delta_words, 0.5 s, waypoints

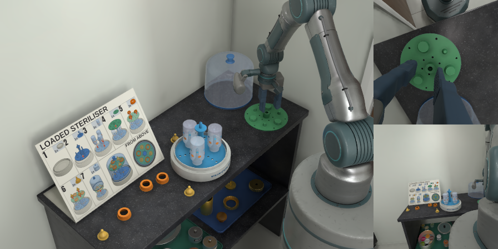R 287 1230 1529, 0 100 0, -98 0 -21, 42. Base. Camera 2101, -1 65 76, 100 1 0

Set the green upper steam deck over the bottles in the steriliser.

R left 1 down 29 near 1 ccw 1 B500500500
